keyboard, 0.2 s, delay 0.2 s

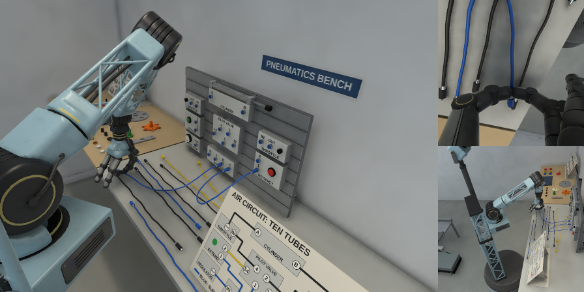R -396 737 1033, -2 100 -3, -57 -4 -82, 0, tips 0 -10 159, 30 112 167, 0 10 161, -30 113 167. Base. Camera 769, 3 49 87, 100 -5 0

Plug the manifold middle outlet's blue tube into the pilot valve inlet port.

> d7 r17 e2 index 0 -5 3 ring 0 -2 1
